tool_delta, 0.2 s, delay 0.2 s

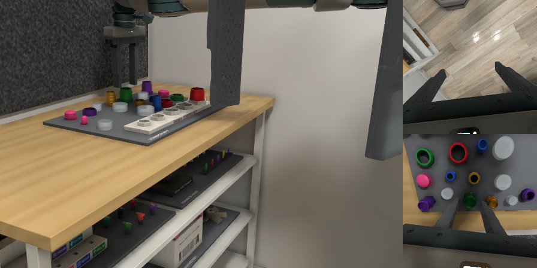R -221 270 1355, 0 100 0, -60 0 -80, 54. L 64 74 298, 0 100 0, 62 0 -79, 128. Base. Camera 341, 1 30 95, 100 -3 0

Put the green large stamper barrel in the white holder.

R500500526 L500500500500500500500 B500500500
